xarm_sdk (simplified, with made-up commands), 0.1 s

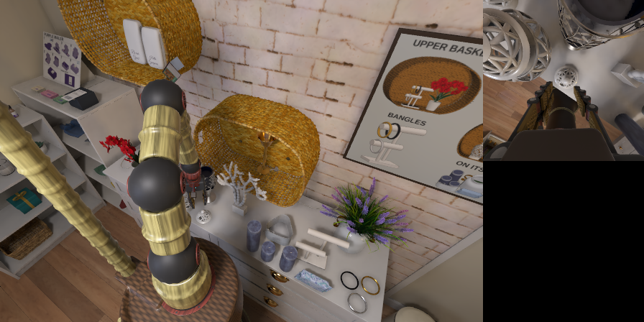R 398 242 145, 0 0 -100, 59 -80 0, 46. Base. Camera -105 -263 1113, 63 33 -70, 46 -89 0
arm.set_servo_cartesian([397.7, 242.2, 145.5, -179.8, 0.1, 36.4])
arm.set_gripper_position(297)
base.move(0.0, 0.0, 0.0)

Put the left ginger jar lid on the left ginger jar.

arm.set_servo_cartesian([403.4, 235.4, 120.4, -180.0, -0.3, 39.4])
